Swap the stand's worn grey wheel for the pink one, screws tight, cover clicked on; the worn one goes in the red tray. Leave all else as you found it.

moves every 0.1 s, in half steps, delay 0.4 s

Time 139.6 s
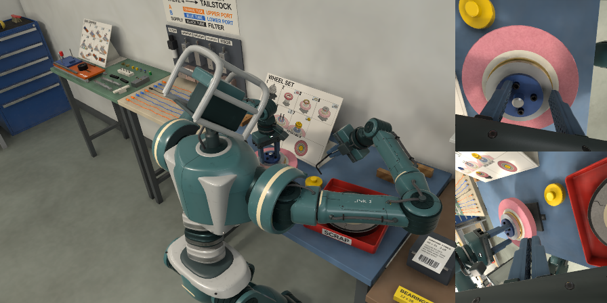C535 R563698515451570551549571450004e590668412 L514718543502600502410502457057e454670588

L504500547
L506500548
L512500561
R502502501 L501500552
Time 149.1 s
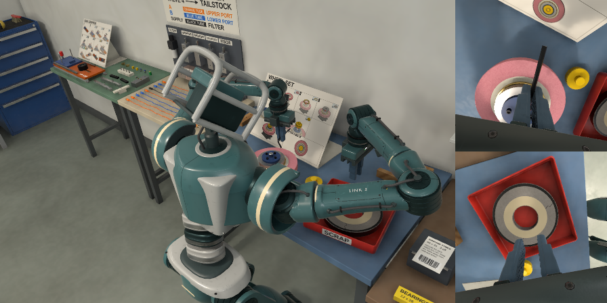C535 R577700486500600500429500430020e588651411 L527709562503600501577498437005e454656587

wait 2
L499504502499498497500
L497506505498494496500
L496506507495490497500
L499506506495490497500
L500506504
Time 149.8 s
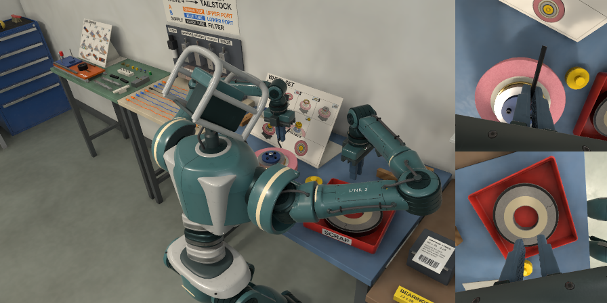C535 R577700486500600501429500430020e588651411 L527709562504600501578498437005e454657587

L498508503499496497500
L499510502
L500510500500500500500
L504506498500510500500
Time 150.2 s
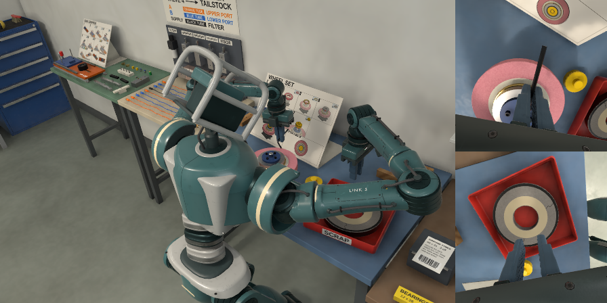C535 R577700486500600501429500430020e588651411 L527711563506600498581494442005e451658588

L508502495500518500500
L508498495500520500500
L506498494500518500500
L506500494500518500500
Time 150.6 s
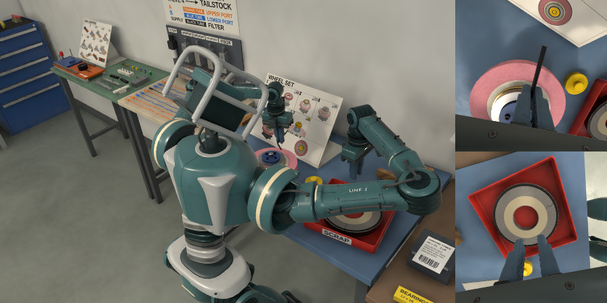C535 R577700486500600501429500430020e588651411 L527713563507600498581494442005e451659588

L506500494500518500500
L506500494500520500500
L504500493500522500500
L505500491500522500500
